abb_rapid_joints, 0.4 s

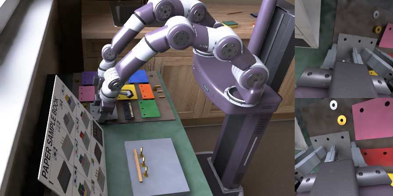R joints -14 50 20 66 23 30 -3, 589 -14 830, 21 25 -95, 0 -97 -26, 38. L joints -7 49 18 72 27 29 -14, 589 74 831, 21 -25 -94, 0 -97 26, 38. Torso joints 668. Base. Camera 623 941 1555, -20 -79 -59, -98 19 8
T_ROB_R: MoveAbsJ [-13.9,50.0,20.0,66.3,22.6,30.0,-3.1], vmax, fine, tool0;
T_ROB_R: g_MoveTo 37.9;
T_ROB_L: MoveAbsJ [-7.0,48.8,18.5,71.8,27.4,29.2,-13.9], vmax, fine, tool0;
T_ROB_L: g_MoveTo 37.8;
Set_torso [667.5];
Set_base [0.0,0.0,0.0];

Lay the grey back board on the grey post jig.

T_ROB_R: MoveAbsJ [-14.6,42.6,21.1,72.1,22.6,30.2,-2.4], vmax, fine, tool0;
T_ROB_R: g_MoveTo 37.0;
T_ROB_L: MoveAbsJ [-7.3,41.3,19.5,77.8,27.4,29.7,-13.7], vmax, fine, tool0;
T_ROB_L: g_MoveTo 36.9;
Set_base [0.2,0.0,0.0];
